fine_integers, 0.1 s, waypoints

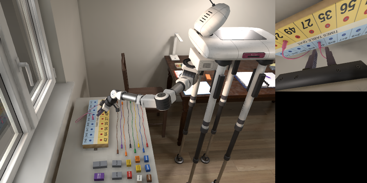R 896 34 871, 61 -8 -79, 13 99 1, 26. Base. Camera 735 1275 1907, -8 -82 -56, -100 8 2
89587,3433,87077,1693,24741,-481,2599,0,0,0

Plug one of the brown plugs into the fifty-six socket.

84801,9777,91312,9003,28509,-735,2599,67,-64,7
